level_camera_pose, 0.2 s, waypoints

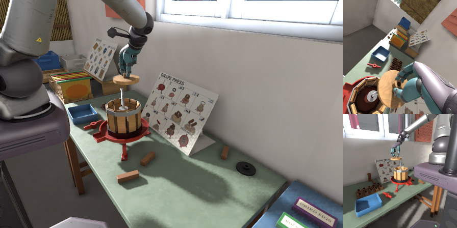R -182 245 839, -5 100 -3, -56 0 83, 18, tips 15 29 124, 23 62 125, 6 62 125, -10 42 56, -22 42 51. Base. Camera 569, 2 46 89, 100 -5 0
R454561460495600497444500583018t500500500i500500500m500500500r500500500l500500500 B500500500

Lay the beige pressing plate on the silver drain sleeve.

R452560449495600495437500578003t502510498i499493498m500498500r499501500l500500499
